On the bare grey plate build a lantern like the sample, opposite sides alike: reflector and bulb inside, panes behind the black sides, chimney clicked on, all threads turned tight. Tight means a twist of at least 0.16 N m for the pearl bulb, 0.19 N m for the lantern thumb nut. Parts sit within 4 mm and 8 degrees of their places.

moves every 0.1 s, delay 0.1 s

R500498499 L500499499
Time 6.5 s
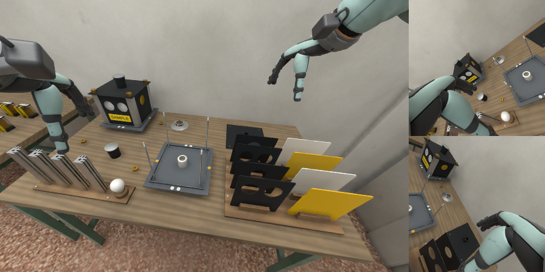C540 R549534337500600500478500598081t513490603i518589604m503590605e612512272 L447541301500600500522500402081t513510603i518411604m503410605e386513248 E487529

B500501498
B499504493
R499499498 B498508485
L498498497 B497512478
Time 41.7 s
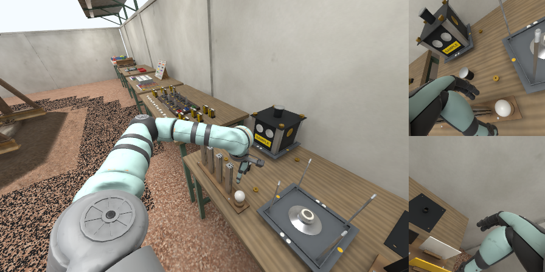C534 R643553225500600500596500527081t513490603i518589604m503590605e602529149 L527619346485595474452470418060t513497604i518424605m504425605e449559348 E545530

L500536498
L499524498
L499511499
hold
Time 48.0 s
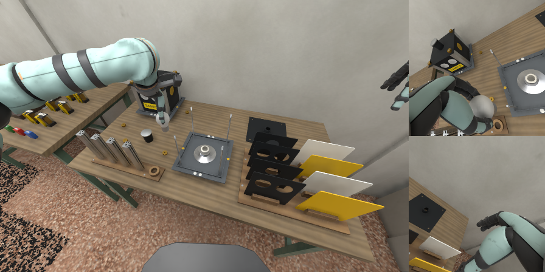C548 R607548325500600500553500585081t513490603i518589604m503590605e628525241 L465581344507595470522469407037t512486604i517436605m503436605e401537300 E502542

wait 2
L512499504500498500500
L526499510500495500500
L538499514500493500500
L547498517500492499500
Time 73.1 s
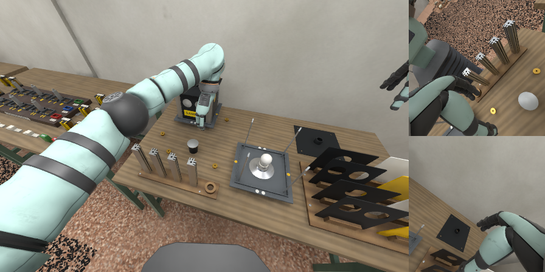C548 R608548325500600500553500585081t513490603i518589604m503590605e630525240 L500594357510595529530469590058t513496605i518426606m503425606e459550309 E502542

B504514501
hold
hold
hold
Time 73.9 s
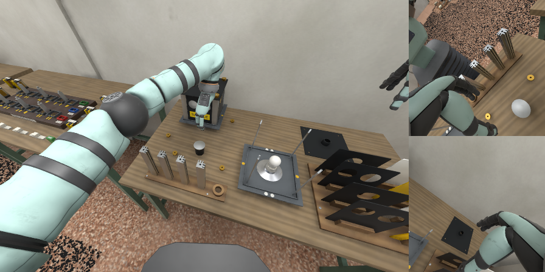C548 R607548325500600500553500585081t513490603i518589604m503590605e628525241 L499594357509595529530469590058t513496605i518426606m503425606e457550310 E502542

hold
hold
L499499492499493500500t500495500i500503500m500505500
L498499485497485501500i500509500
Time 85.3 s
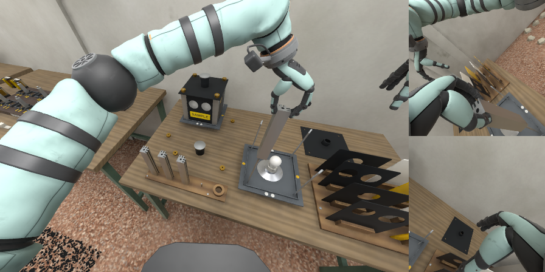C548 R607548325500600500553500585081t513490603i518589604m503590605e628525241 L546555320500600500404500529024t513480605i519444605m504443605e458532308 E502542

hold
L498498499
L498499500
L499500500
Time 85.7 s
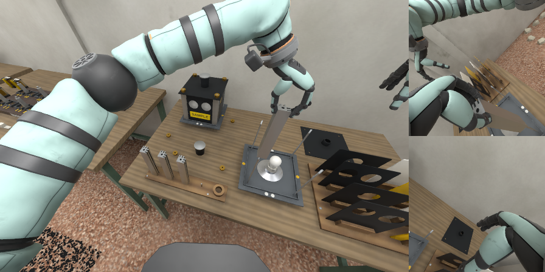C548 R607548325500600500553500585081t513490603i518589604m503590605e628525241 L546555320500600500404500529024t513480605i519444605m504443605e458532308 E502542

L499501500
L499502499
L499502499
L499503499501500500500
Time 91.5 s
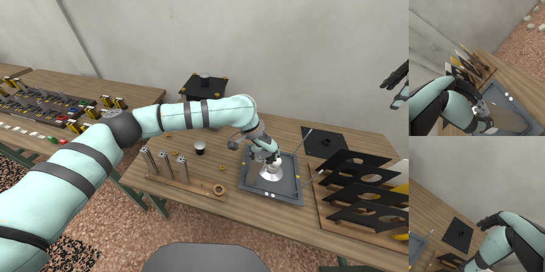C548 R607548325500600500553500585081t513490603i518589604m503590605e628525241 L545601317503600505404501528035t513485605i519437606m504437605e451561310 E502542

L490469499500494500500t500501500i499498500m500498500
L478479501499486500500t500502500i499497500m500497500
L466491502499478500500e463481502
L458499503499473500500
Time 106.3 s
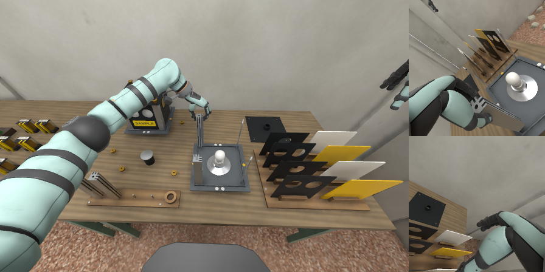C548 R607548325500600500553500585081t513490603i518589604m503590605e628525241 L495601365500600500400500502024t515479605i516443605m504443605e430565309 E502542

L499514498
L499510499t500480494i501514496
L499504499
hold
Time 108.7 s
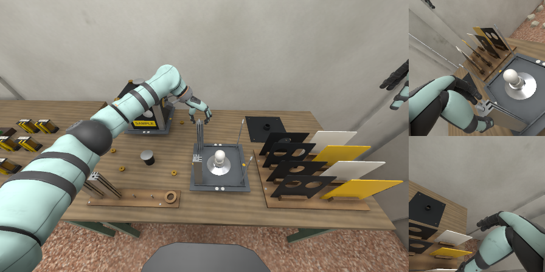C548 R607548325500600500553500585081t513490603i518589604m503590605e628525241 L495602365500600500400500502035t514485605i518437606m504437605e430568309 E502542

L499468499
L499478499
L499488499
hold
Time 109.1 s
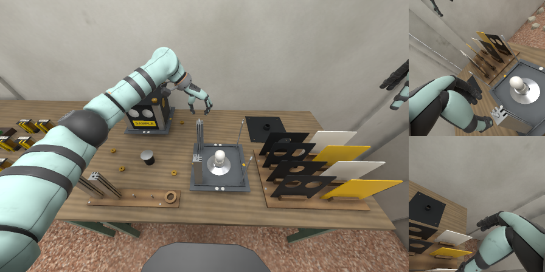C548 R607548325500600500553500585081t513490603i518589604m503590605e628525241 L495591365500600500400500502035t513484605i518437606m504437605e430561310 E502542

hold
L499499498
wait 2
B497507505
B492518514
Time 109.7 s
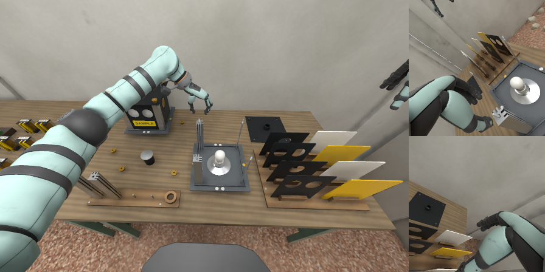C548 R607548325500600500553500585081t513490603i518589604m503590605e628525241 L495590365500600500400500502035t513484605i518437606m504437605e430561310 E502542

B487530523
B483541531
B479550538
B476555542
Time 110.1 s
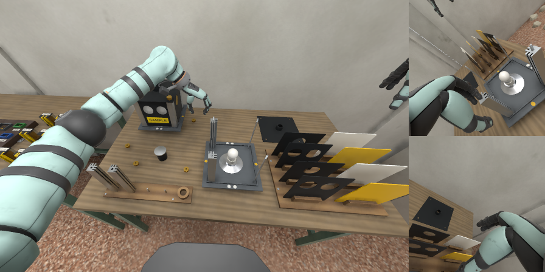C548 R606548324500600500553500585081t513490603i518589604m503590605e626525241 L493590364500600500400500502035t513484605i518437606m504437605e426561309 E502542

B475556543
B476554542
B479549538
B482541532
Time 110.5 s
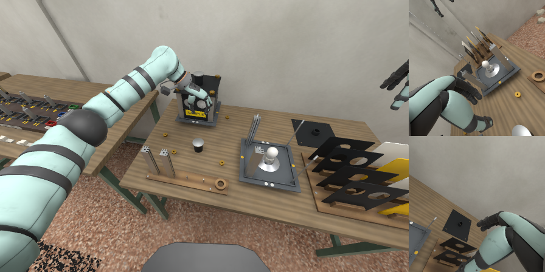C548 R607548325500600500553500585081t513490603i518589604m503590605e630525240 L496590365501600500400501502035t513484605i518437606m504437605e431561310 E502542

L502499500500500500500 B486531525
B491520516
hold
hold
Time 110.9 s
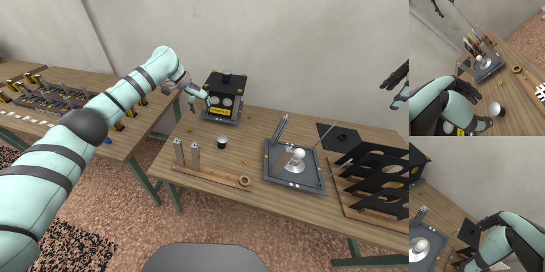C547 R608547325501600500553500585081t513490603i518589604m503590605e630525242 L496590365501600500400501502035t513484605i518437606m504437605e431561310 E502542

hold
hold
hold
hold
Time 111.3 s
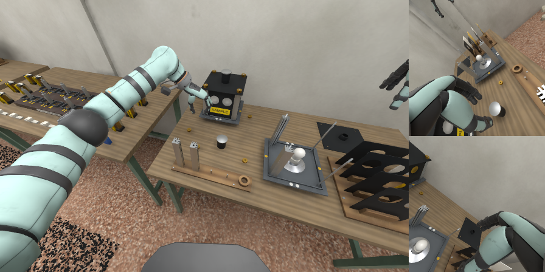C548 R607549325499600500553501585081t513490603i518589604m503590605e627525241 L495591365500600500400500502035t513484605i518437606m504437605e428561310 E502542

hold
hold
hold
hold
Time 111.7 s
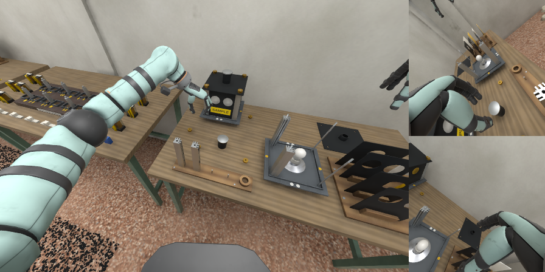C548 R607548325500600500553500585081t513490603i518589604m503590605e629525241 L495590365501600500400501502035t513484605i518437606m504437605e430561311 E502542

L497501485500504500500t500502500i500498500m500497500
L493505470500509500500t500503500i500497500
L491508458500512500500
L491511451500514500500
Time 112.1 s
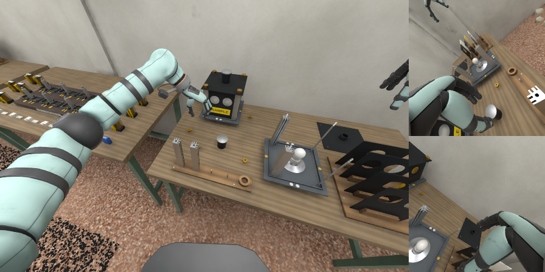C548 R607548325500600500553500585081t513490603i518589604m503590605e628525241 L494591361500600500400500507036t513485605i518436606m504436605e425563309 E502542

L492519454500514500500
L493526464499512500500
L496526478499507500500
L498521490499503500500
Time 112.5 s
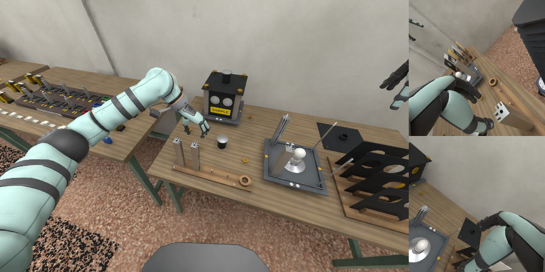C548 R607548325500600500553500585081t513490603i518589604m503590605e628525241 L491598343500600501403500526040t513487605i518434606m504434605e415572304 E502542

L499512496
hold
hold
hold
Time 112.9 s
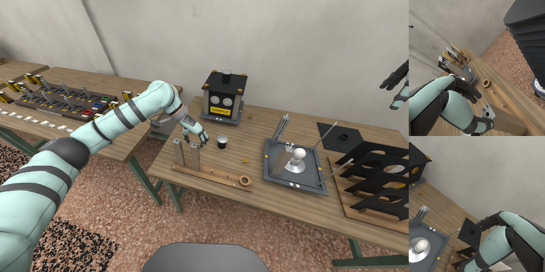C548 R607548325500600500553500585081t513490603i518589604m503590605e628525241 L491606338500600500405500530040t513487605i518434606m504434605e414576303 E502542

L498508499
L497517499
L497518499
L498514499t500496500i500504500m500503500
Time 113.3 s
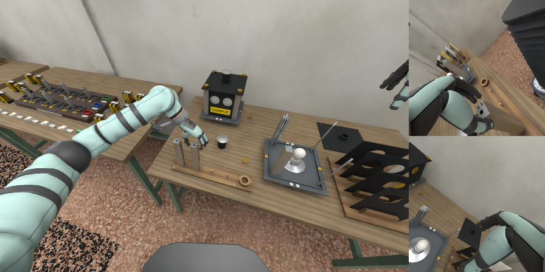C548 R607548325500600500553500585081t513490603i518589604m503590605e628525241 L490610338500600500405500530040t513487605i518434606m504434605e414578302 E502542

L499509499t500494500i500506500m500505500
L499503499t500494500m500505500
Lt500494500i500506500m500505500
Lt500495500i500506500m500505500
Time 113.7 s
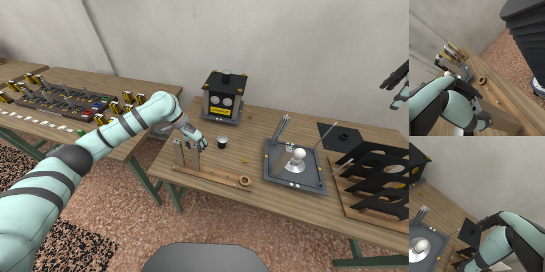C548 R607548325500600500553500585081t513490603i518589604m503590605e628525241 L490615338500600500405500530030t513482605i518440606m504439605e414580301 E502542

Lt500497500i500506500m500505500
Lt500498499i500503499m500501499
Lt501491498i499506498m500502499
Lt502483495i499510497m500504498
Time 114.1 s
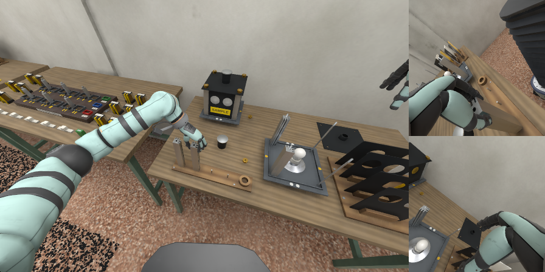C548 R607548325500600500553500585081t513490603i518589604m503590605e628525241 L490615338500600500405500530027t512481605i518443606m504442605e414580301 E502542

Lt502478493i499513496m500506498
Lt502479494
Li500514496m500506498
L499496499
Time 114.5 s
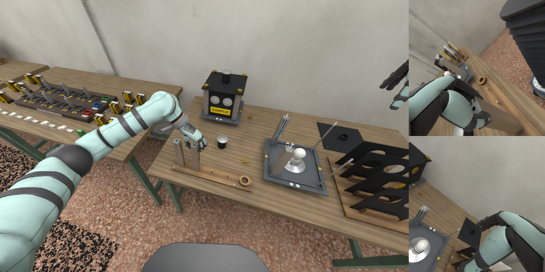C548 R607548325500600500553500585081t513490603i518589604m503590605e628525241 L490615338500600500405500530024t513479604i517443605m504442605e414580301 E502542

L499487499
L500474499
L503462499
L507453499
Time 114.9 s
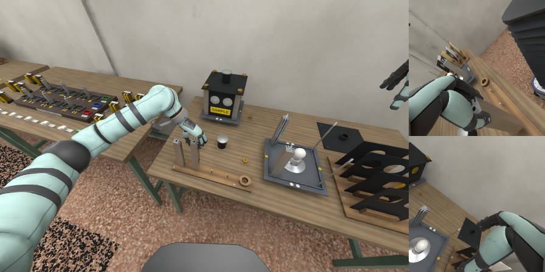C548 R607548325500600500553500585081t513490603i518589604m503590605e628525241 L490608338500600500405500530024t513479604i518443606m504442605e414577302 E502542

L511450499
L514450499
L515451500
L516451500
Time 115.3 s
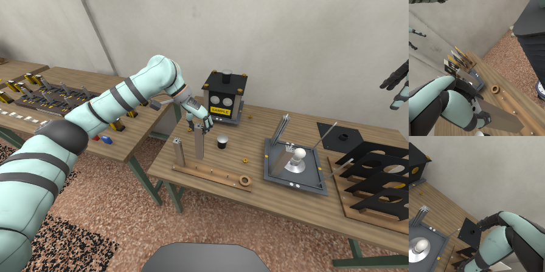C548 R607548325500600500553500585081t513490603i518589604m503590605e628525241 L496587339500600500405500530024t513479604i518443606m504442605e417565307 E502542

L516452500
L515452499
L517453499
L521455500
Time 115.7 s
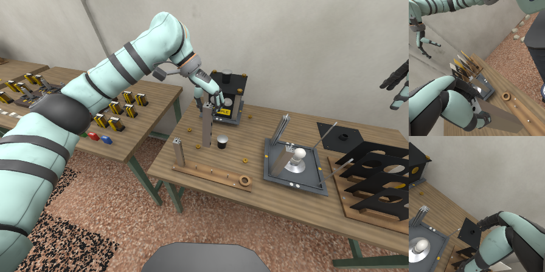C548 R607548325500600500553500585081t513490603i518589604m503590605e628525241 L503567339500600500405500530024t513479604i518443606m504442605e425551310 E502542

L527464500
L532475500
L528486500
L520493500
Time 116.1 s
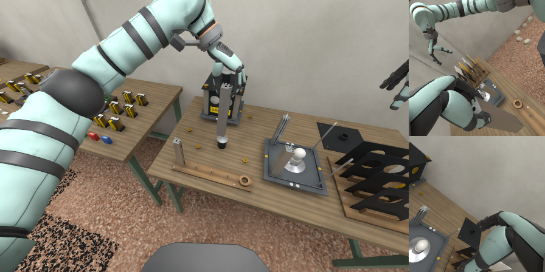C548 R607548325500600500553500585081t513490603i518589604m503590605e628525241 L516554340500600499405500530024t513479604i518443606m504442605e438539311 E502542

L509497499
hold
hold
hold
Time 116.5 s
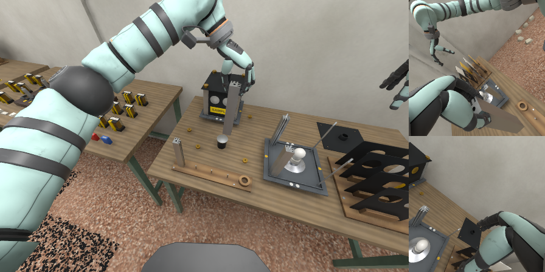C548 R607548325500600500553500585081t513490603i518589604m503590605e628525241 L520553340500600500405500530024t513479604i518443606m504442605e444538311 E502542

hold
hold
hold
hold
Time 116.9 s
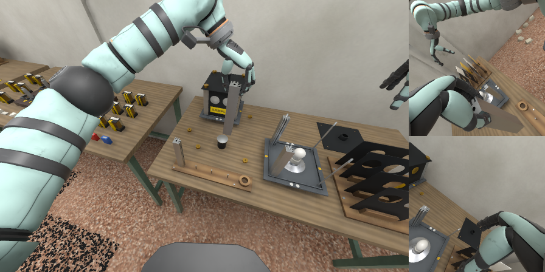C548 R607548325500600500553500585081t513490603i518589604m503590605e628525241 L520553340500600500405500530024t513479604i518443606m504442605e444538311 E502542

L498499498
hold
hold
hold
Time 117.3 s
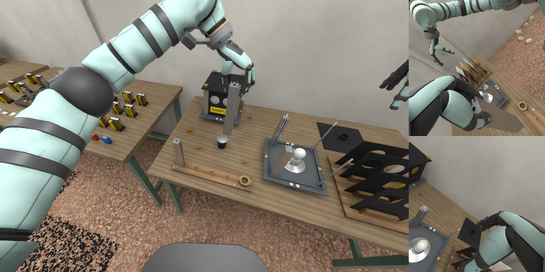C548 R607548325500600500553500585081t513490603i518589604m503590605e628525241 L520553340500600500405500530024t513479604i518443606m504442605e443538311 E502542

L499489499
L499481499
L499480498
L498483498
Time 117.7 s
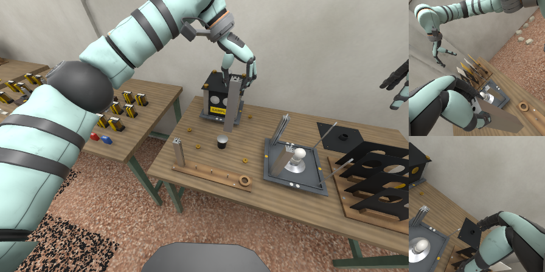C548 R607548325500600500553500585081t513490603i518589604m503590605e628525241 L520550340500600500405500530024t513479604i518443606m504442605e445535310 E502542

L498489498
hold
hold
hold
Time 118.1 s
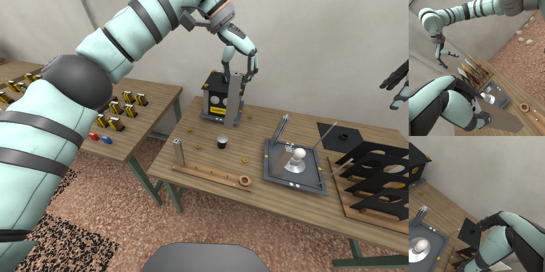C548 R607548325500600500553500585081t513490603i518589604m503590605e628525241 L520546340500600500405500530024t513479604i518443606m504442605e445533310 E502542

hold
hold
L498497498
hold
hold
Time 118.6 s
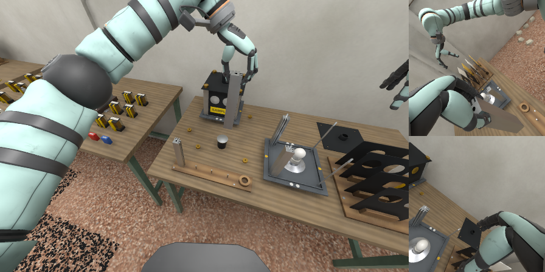C548 R607548325500600500553500585081t513490603i518589604m503590605e628525241 L520546340500600500405500530024t513479604i518443606m504442605e445533310 E502542

hold
B499498501
B498492503
B496482507
B493472510
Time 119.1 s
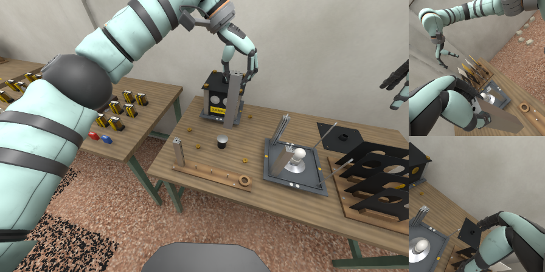C548 R607548325500600500553500585081t513490603i518589604m503590605e629525240 L520546340500600500405500530024t513479604i518443606m504442605e447533310 E502542

B490464513
B489456516
B487449519
B486443521
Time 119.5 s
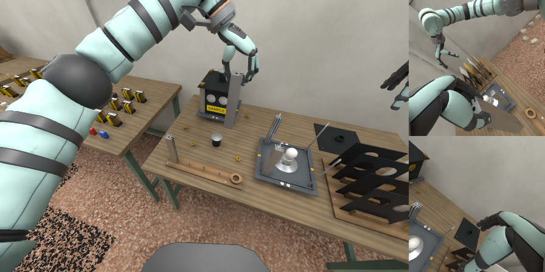C548 R608548325500600500553500585081t513490603i518589604m503590605e632525240 L520546339500600500405500530024t513479604i518443606m504442605e449533308 E502542

B485439523
B484436524
B484435524
B484434524
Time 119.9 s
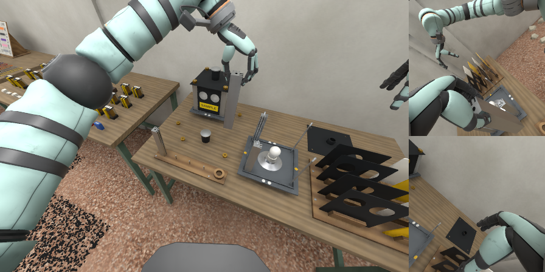C548 R607548325500600500553500585081t513490603i518589604m503590605e632525241 L520546340500600500405500530024t513479604i518443606m504442605e449533308 E502542

B484435524
B485438523
B486442522
B487447520
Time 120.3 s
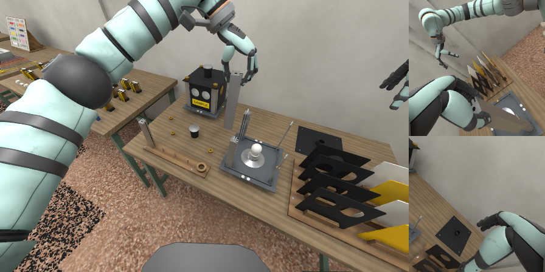C548 R607548325500600500553500585081t513490603i518589604m503590605e627525242 L519546340500600500405500530024t513479604i518443606m504442605e445533310 E502542

B488453517
B490461514
B492469512
L496498499 B494478508
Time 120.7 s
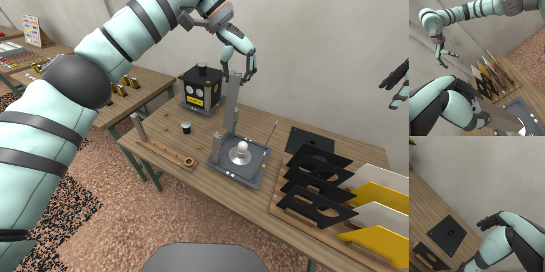C548 R606548325500600500553500585081t513490603i518589604m503590605e627525242 L519546340500600500405500530024t513479604i518443606m504442605e444533310 E502542

B497488505
hold
hold
hold
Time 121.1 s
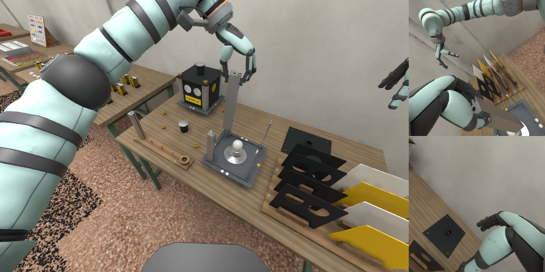C548 R606548325500600500553500585081t513490603i518589604m503590605e627525242 L519546340500600500405500530024t513479604i518443606m504442605e443533311 E502542

hold
hold
hold
hold
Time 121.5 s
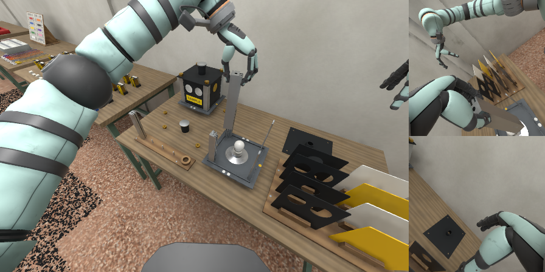C548 R607548325500600500553500585081t513490603i518589604m503590605e629525240 L520546340500600500405500530024t513479604i518443606m504442605e446533310 E502542

hold
hold
hold
L501498497500498500500
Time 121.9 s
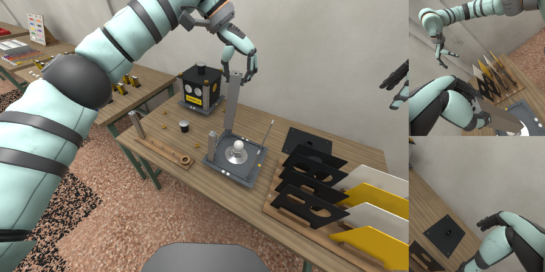C548 R607548325500600500553500585081t513490603i518589604m503590605e628525241 L519546340500600500405500530024t513479604i518443606m504442605e445533310 E502542

L503498496500495500500
L506499494500490500500t503480494
L509501492500484500500
L513502490501478500500
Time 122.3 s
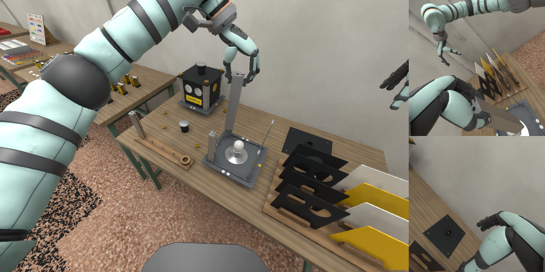C548 R607548325500600500553500585081t513490603i518589604m503590605e628525241 L521546339500600500403500525024t513479604i518443606m504442605e444533310 E502542

L517502488501474500500
L520502487500471499500
L521503486500469499500
L521503486500468499500
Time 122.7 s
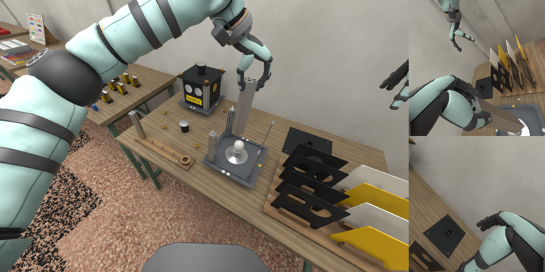C548 R607548325500600500553500585081t513490603i518589604m503590605e628525241 L528548335499600500401499490024t513479604i518443606m504442605e442530309 E502542

L520503486500468500500
L520503486500469500500
L519503487501471499500
L517504489501474499500
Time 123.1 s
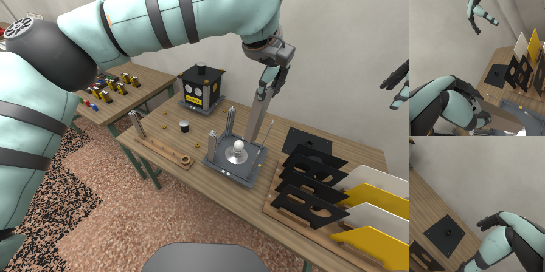C548 R607548325500600500553500585081t513490603i518589604m503590605e628525241 L539551329499600500420499440024t513479604i518443606m504442605e447520306 E502542

L514505490500478500500
L509506493500484500500
L505506495500490499500
L502504497500494500500
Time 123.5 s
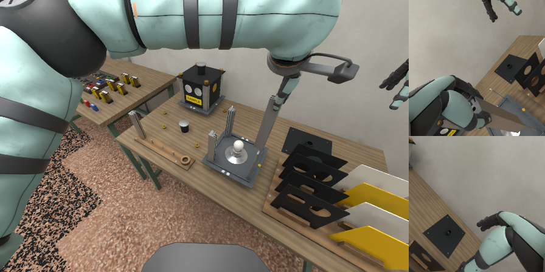C548 R607548325500600500553500585081t513490603i518589604m503590605e628525241 L545554325500600500443500417024t513479604i518443606m504442605e456513301 E502542

L500502498
L499500498
hold
hold
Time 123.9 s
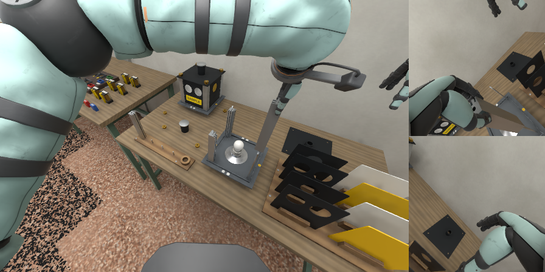C548 R607548325500600500553500585081t513490603i518589604m503590605e628525241 L546556325499600500448500415024t513479604i518443606m504442605e459512301 E502542

hold
hold
L498499499
L497500499
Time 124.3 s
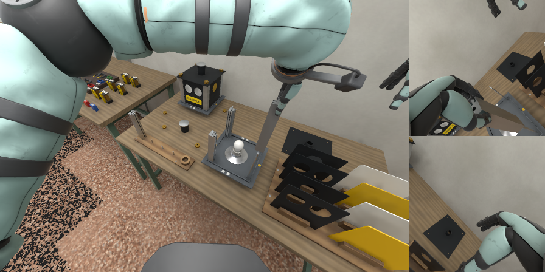C548 R607548325500600500553500585081t513490603i518589604m503590605e628525241 L546556325499600500448500415024t513479604i518443606m504442605e459512301 E502542

L497502499500501499500
L497503498
L498503498
L499502499
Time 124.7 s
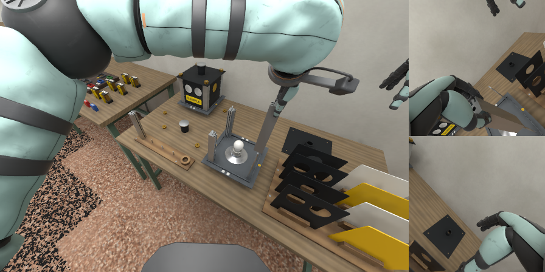C548 R607548325500600500553500585081t513490603i518589604m503590605e628525241 L546558325500600500447500415024t513479604i518443606m504442605e458513301 E502542

L499502499
hold
L498499498
hold
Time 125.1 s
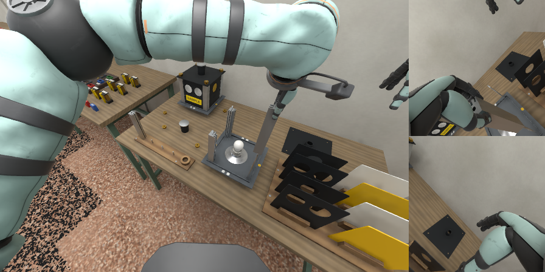C548 R607548325500600500553500585081t513490603i518589604m503590605e628525241 L546560325500600500447500415024t513479604i518443606m504442605e458514302 E502542

Lt501481494
hold
L499499498
L500511498501500501500
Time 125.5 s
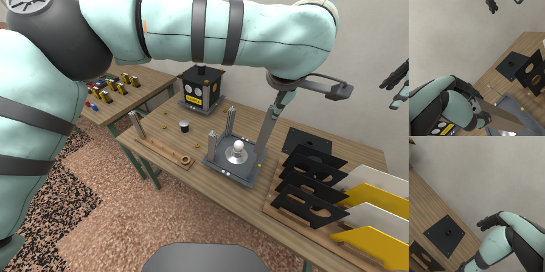C548 R607548325500600500553500585081t513490603i518589604m503590605e628525241 L546560325500600500447500415024t513479604i518443606m504442605e457514302 E502542

L501524497
L500537497501500501500
L500547498501500501500
L499551498
